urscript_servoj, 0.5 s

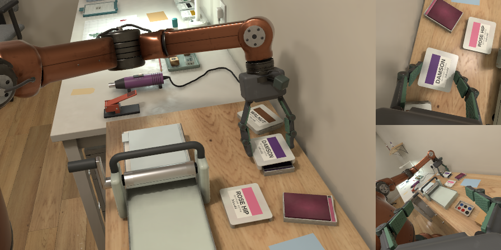R joints 58 33 -20 95 -69 78 -33, 512 49 298, -20 92 -34, 97 14 -19, 138. L joints -5 74 26 76 -92 89 -69, 460 661 44, 26 -19 -95, -73 -68 -7, 89. Torso joints 303. Camera 744 -18 627, -50 64 -58, 82 57 -7
servoj([1.0038, 0.5847, -0.3518, 1.6628, -1.2020, 1.3568, -0.5837]) # right
rq_move(0) # right
servoj([-0.0890, 1.2909, 0.4572, 1.3273, -1.6144, 1.5501, -1.1958]) # left
rq_move(90) # left
set_torso([0.303])

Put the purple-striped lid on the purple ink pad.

servoj([1.0034, 0.5843, -0.3514, 1.6619, -1.2009, 1.3576, -0.5849]) # right
servoj([-0.0731, 1.2799, 0.4314, 1.3117, -1.6327, 1.5218, -1.2108]) # left
rq_move(110) # left
